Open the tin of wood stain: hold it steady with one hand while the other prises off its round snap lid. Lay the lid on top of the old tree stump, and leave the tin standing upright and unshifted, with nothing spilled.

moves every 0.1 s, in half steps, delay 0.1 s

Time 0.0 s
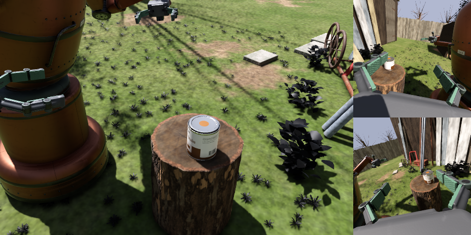C535 R429582394579513560560504420138e300580395 L481581538492507401401513509138e403593633

hold
R500506500e506516506 L500506500e502496508
R500522500e514544516 L500522500e503494518
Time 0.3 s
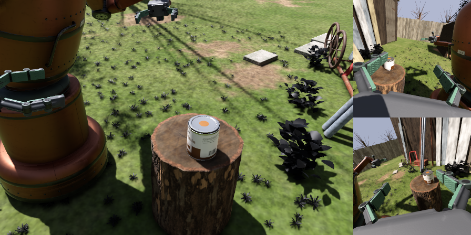C535 R429582394579513560560504420138e300580395 L481581538492507401401513509138e403593633

R503542499501500503500e523572527 L503544499501500503500e506500525
R503558499e526588533 L503560499e504510524
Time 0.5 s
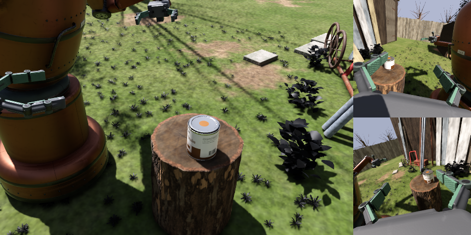C535 R429584394579513560560504420138e300582396 L481583538492507401401513509138e403592634

R503564499e528590534 L503564499e504518519
R500562500e526584533 L499560502e502522515
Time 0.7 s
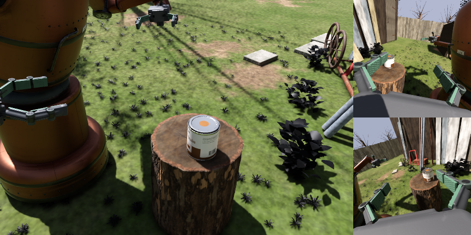C535 R429589394579514560560505420138e302589399 L481588538492507401401512509138e404593636

R497550501e524576529 L497548501e502522515
R497530501499500497500e521566523 L497530501499500497500e502518515
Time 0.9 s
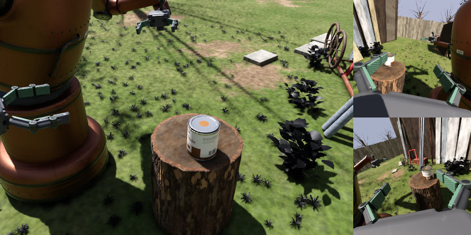C535 R429593394579514560560505420138e305597401 L481592538492507401401512509138e404595638

Re515546517 L497512501e503508511
Le502500508
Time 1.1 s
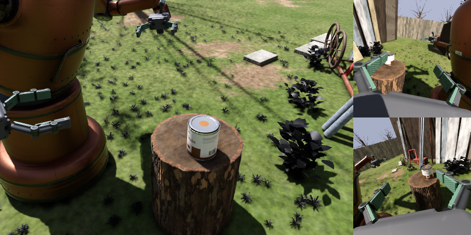C535 R429597394579513560560504420138e306602404 L481596538492507401401512509138e404596639

hold
hold
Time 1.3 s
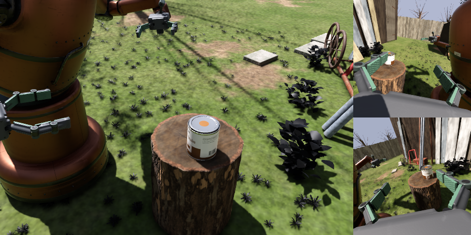C535 R429597394579513560560504420138e307605405 L481595538492507401401513509138e404597640

hold
hold
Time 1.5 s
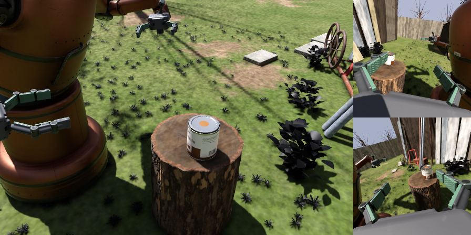C535 R429597394579513560560504420138e307606405 L481595538492507401401513509138e404596640

R514506504499500502500 L510500480506500499500
R531514507498500503500 L523500460510502499500
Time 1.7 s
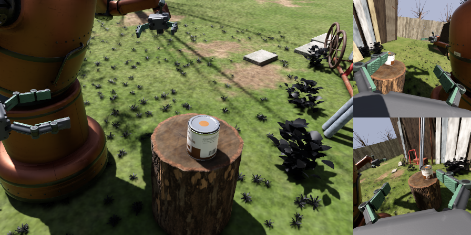C535 R429597394579513560560504420138e307606405 L481595538492507401401513509138e404596640

R554526515495502504500 L542500429520502498500
R571536519494504506500 L556500410526502500500
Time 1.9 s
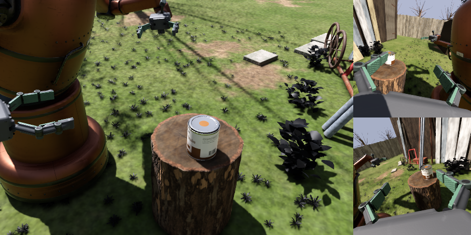C535 R432598395579514560560504420138e308606404 L483595534492510401401513510138e407596640

R583540522493504507500 L566500395532502499500
R589542523493504507500 L567500389533502497500
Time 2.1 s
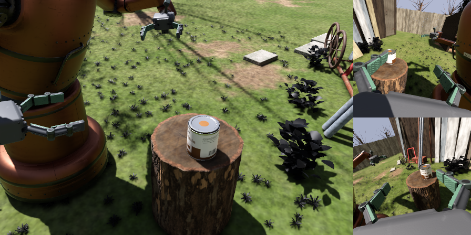C535 R438601396579516559559504419138e311608402 L488596526490518402401512512138e417592641

R589544523492504509500 L568502387533502497500
R588544525492504509500 L567502389533502497500e668430459
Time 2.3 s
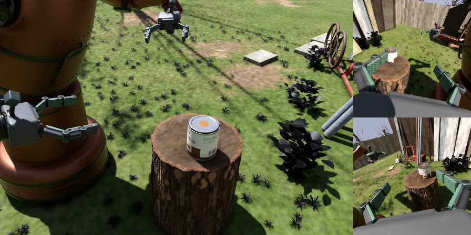C535 R445605398580519558558503419138e315610399 L493596517489527404402511515138e431587641

R588542525492504509500 L567504389533500497500e660444440
R586542525493504507500 L566506391533500497500
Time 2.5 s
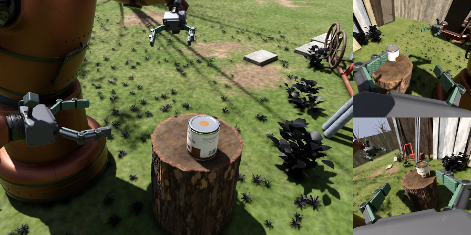C535 R453608400579522556557503418138e320611395 L498596508488535407402510517138e446581639

R586542525493506507500 L565508389533500497500
R586544525492506509500 L566510388533500497500
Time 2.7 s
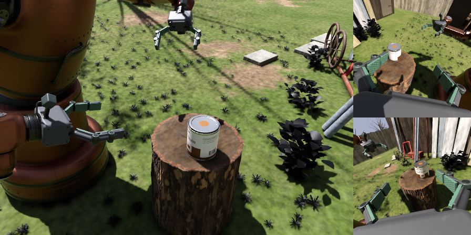C535 R460612402579525555557503418138e325613392 L504597498487544411402509519138e458578633

R587542526492506509500 L565512385533502497500
R589544528492504509500 L563514384534502498500
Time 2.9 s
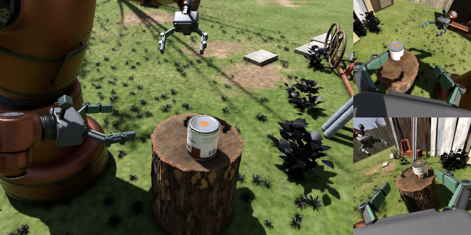C535 R467615405580528553555502417138e330614389 L509598489487552415402508520138e470577624

R588544529492504509500 L560518382534502498500
R587544531494504510500 L557522382534502498500
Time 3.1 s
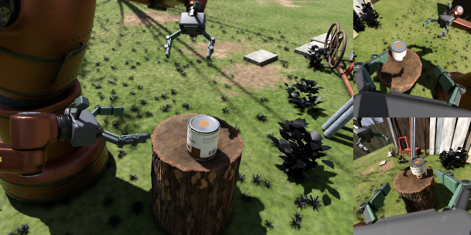C535 R475619407579531552554502416138e336615385 L515599480486559421403506522138e480577614

R587542531493506507500 L556528381534502495500
R586544533493506507500 L553534382534502495500
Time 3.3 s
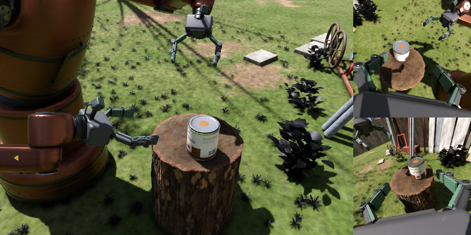C535 R482622410579534551553502415138e343616382 L519601470485567427403504523138e489576601

R585544534493504507500 L546542382534502495500
R584544536492504509500 L539550385533502497500
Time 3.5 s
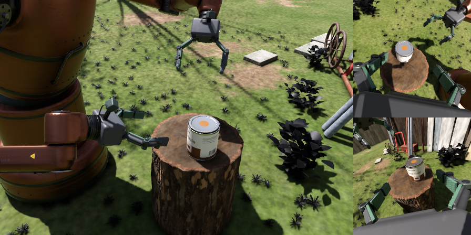C535 R489626412579536549552501415138e349617380 L524603461485573434403503525138e496575588

R576538533493504507500 L529556398528502496500
R565534532494504506500e571516500 L518556415523500498500
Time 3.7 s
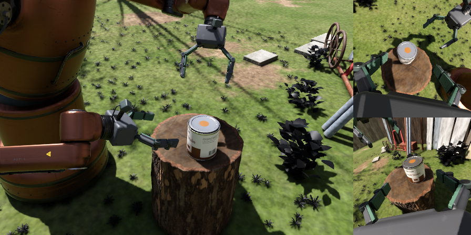C535 R494629415579538548552501414138e357619379 L526606454485578439403502526138e501573574

R551526525497502505500e555516506 L508552439514500497500
R537520521 L502544456
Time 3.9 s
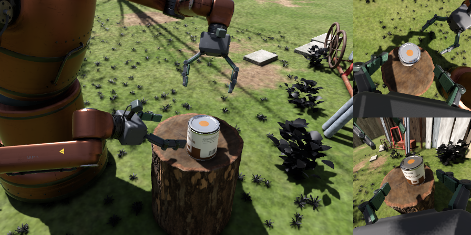C535 R501633418579541546550500414138e363620379 L529612445485583446404500526138e503573563

R523510512 L497530475
hold
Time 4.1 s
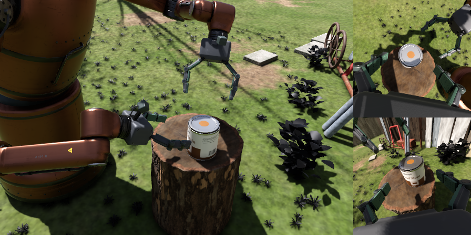C535 R504634419578542546550500414138e367621379 L529616441485584447404500527138e503573558

hold
R500500500
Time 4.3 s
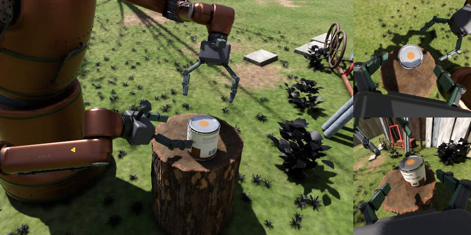C535 R505635420578542546550500414138e368621380 L529617440486584447404500526138e502574557

hold
hold
R508508505 L499504494508500498500
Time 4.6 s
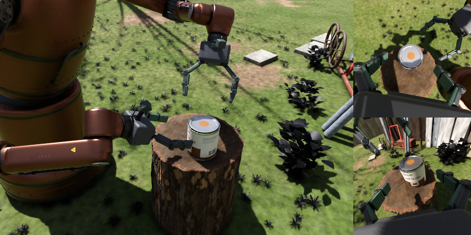C535 R505635420578542546550500414138e368621380 L529617440486584447404500526138e502574557

R520516510 L497510486517500496500
R535530520 L493520477526500493500
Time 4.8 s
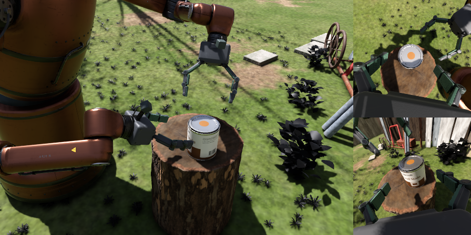C535 R506635420578542546550500414138e369622380 L529617440486585449404500526138e502574556

R548538525 L492528471534500491500
R555542532 L493534470540500489500
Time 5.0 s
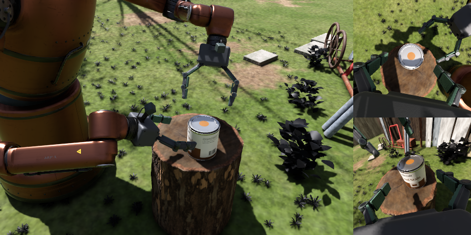C535 R509638422578542546551500414138e371623381 L528619438488589455404500526138e503572552

R559542534 L493538470543500487500
R559540534 L494540472543500487500
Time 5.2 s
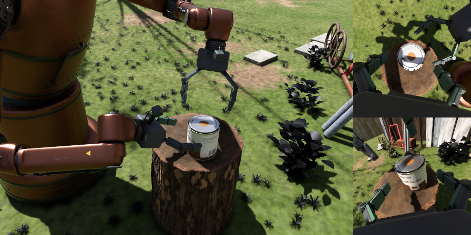C535 R514642424578542546551500414138e375625383 L528622435490593466404499526138e503570544

R559538534 L493540477543500487500
R555532532 L496538483539500487500
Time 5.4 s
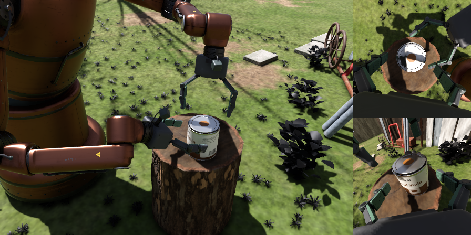C535 R519645427578542546551500414138e380626386 L527626433493597478404499526138e502567534

R547528530 L496536491534500488500
R537520523 L498528496527500491500
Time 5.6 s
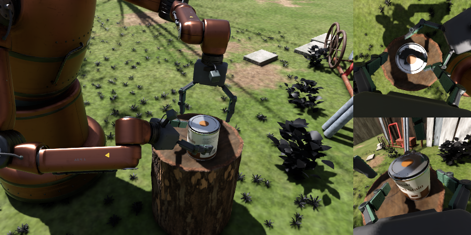C535 R523648430578542546551500414138e385628388 L527629431496599489404499527138e500565525

R527514517 L498520499519500493500
R517508511 L498512499
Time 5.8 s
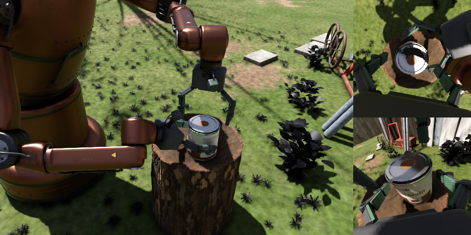C535 R526649431578542546551500414138e388628390 L527631431498600495404500526138e498564519

R508502505
hold
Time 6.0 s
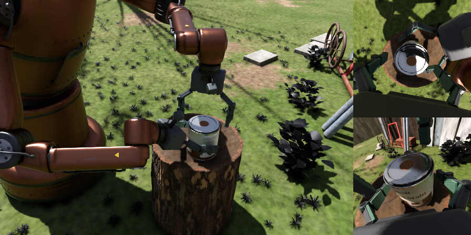C535 R528650433578542546551500414138e390629391 L526633431500600499404500527138e496564516

hold
hold
R500500500500500500460 L502498501502500501486
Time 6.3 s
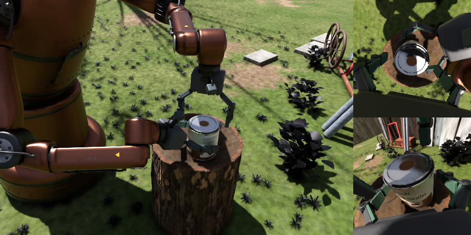C535 R528650433578542546550500414138e390629391 L526633431500600499404500527138e496564516

R500498500500500500460 L503498502502500501477
R502498501500500500460
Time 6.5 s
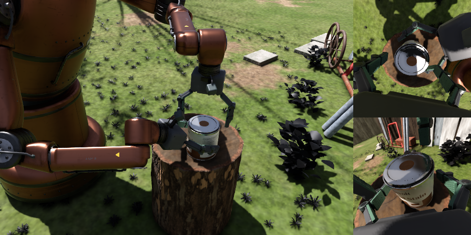C535 R528650433578542546550500414135e390629391 L527633431500600500404500526137e496564516

R502498501500500500460
R500498500500500500460
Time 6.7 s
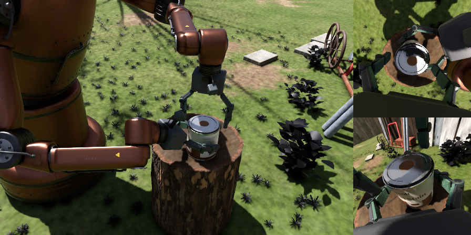C535 R528650433578542546550500414120e390629391 L527633431500600500404500527122e496564515

R500500500500500500460
R499498502500500500460
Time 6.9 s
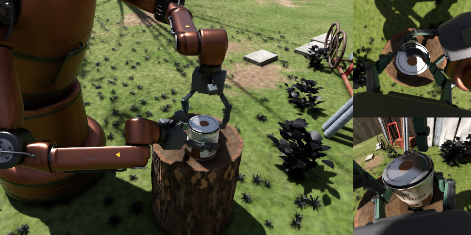C535 R529650432578542546550500414105e391629391 L527633431500600500404500527115e496564515

R499500502500500500490
R499500502500500500490
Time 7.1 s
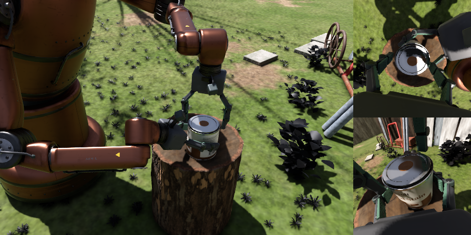C535 R529650432578542546550500414105e391629391 L527633431500600500404500527115e496564515

R499500502500500500490 L500498500498500499473
R499504502
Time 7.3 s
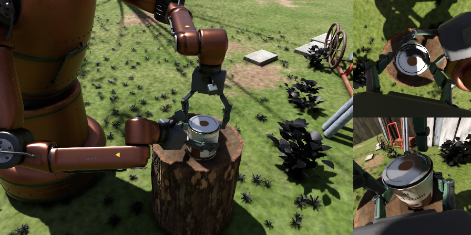C535 R529650432578542546550500414105e391629391 L527633431500600500404500527115e496564515

R499508502
R499510502
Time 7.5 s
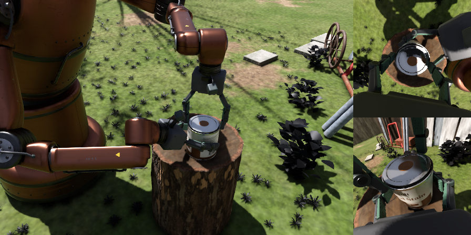C535 R529650432578542546550500414105e391629391 L527633431500600500404500527105e496564516

R499512502
R499514502 L502498501e503492499
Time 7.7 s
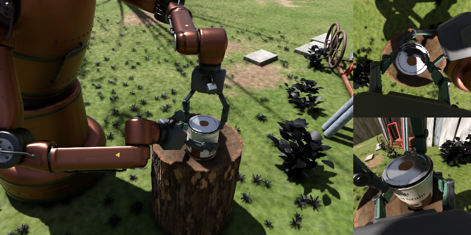C535 R529650432578542546550500414105e391629391 L527633431500600500404500527104e496564516

L502496501e503490499
L502492501e504490500
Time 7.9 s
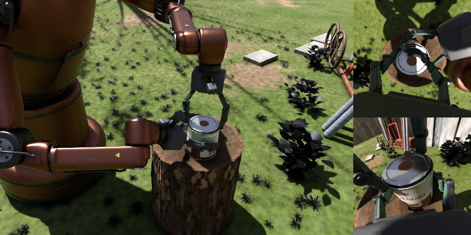C535 R529650432579542546550500414105e391629391 L527632431500600500404500527104e496564516

L502488501
L502484501
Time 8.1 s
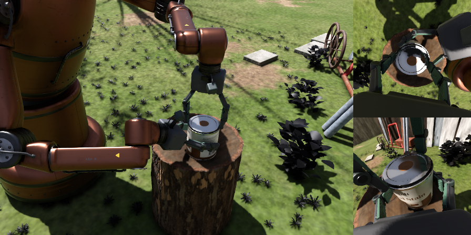C535 R529650432579542546550500414105e390629391 L527632431500600500404500527104e496563516

L500480500
L500476500
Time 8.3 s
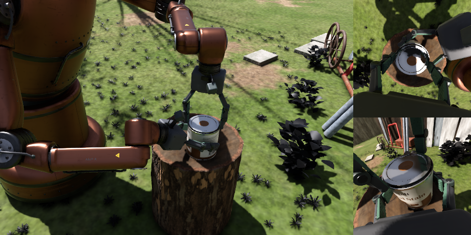C535 R529650433579542546550500414105e390629391 L527632431500600499404500527104e497563516

R499512502 L500478500
R499510502 L500484500502500501500
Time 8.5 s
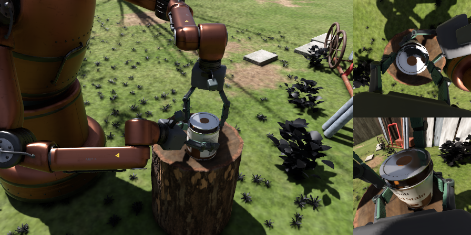C535 R529650433579542546550500414105e391629391 L527629431500600499404501526104e497562516

R499508502 L500478500
R499504502 L500470500
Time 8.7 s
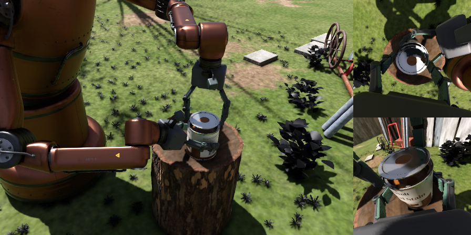C535 R529650433579542546550500414105e390629391 L527628431500600500404500526104e497561516

R499500502 L500470500
L500478500
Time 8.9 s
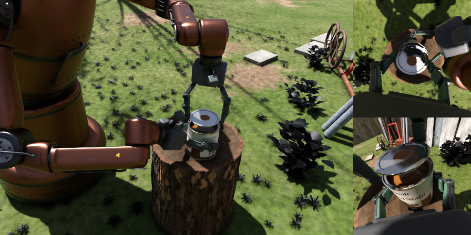C535 R529650433579542546550500414105e391629391 L527626431500600500404500526104e497560516

hold
hold
